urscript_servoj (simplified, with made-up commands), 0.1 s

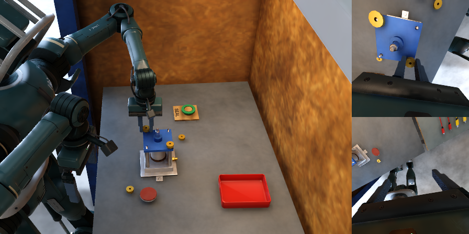R joints 132 53 -96 125 -53 98 -106, 299 -186 366, 0 0 -100, 0 -100 0, 110. L joints 105 64 -114 130 -91 78 167, 342 241 144, -1 0 -100, -98 -21 1, 23. Torso joints 450. Base. Camera 610 -768 1105, -12 74 -66, 98 17 2
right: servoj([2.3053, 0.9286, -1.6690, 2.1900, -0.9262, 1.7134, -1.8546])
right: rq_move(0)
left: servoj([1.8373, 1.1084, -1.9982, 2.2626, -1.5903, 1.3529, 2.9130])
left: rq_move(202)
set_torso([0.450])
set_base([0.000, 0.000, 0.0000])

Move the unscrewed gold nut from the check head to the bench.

left: servoj([1.8372, 1.1130, -1.9979, 2.2687, -1.5976, 1.3512, 2.9231])
left: rq_move(255)
set_base([0.000, 0.000, -0.0001])
